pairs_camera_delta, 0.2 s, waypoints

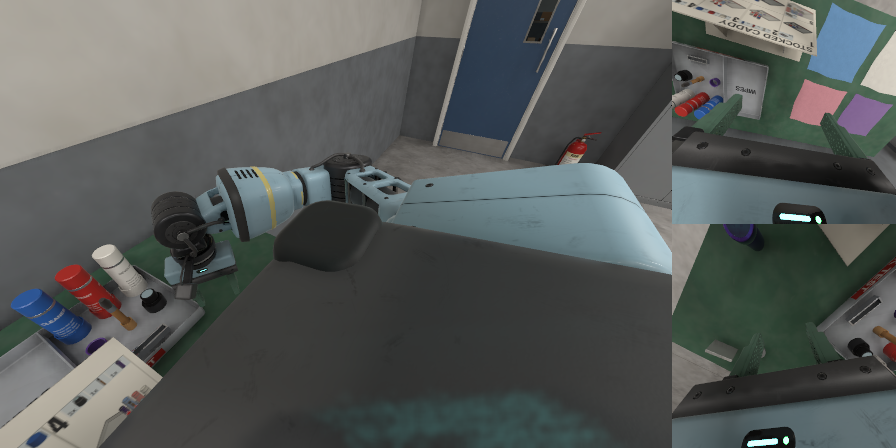R -251 149 539, -1 75 66, -90 29 -33, 59. L -575 201 47, 0 75 66, -46 59 -67, 110. Base. Head -63 41. Camera 645, 0 -75 -66

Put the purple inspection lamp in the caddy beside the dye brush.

R: position x=+34 y=+26 z=-22 rotation rx=-0.2 ry=+0.2 rz=-0.2 | base forward=+0 left=+0 turn_left=+0.0 | head pan=+0.1 tilt=+0.1
